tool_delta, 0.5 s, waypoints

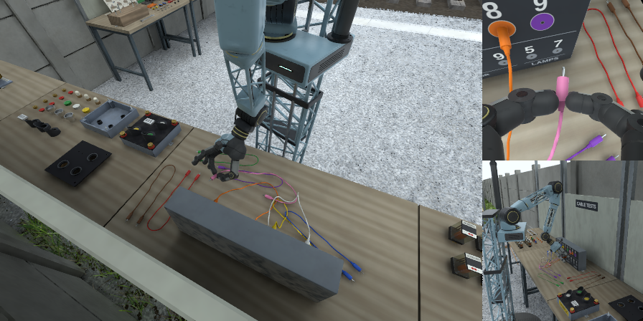R -117 683 476, -51 74 -43, -70 -6 72, 6, tips 0 -16 158, 30 94 176, 0 13 161, -30 95 176. Camera 855, -2 78 62, 100 3 0

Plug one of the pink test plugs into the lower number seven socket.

R488512605523502477494t500515491i500501500m500473481r500500500
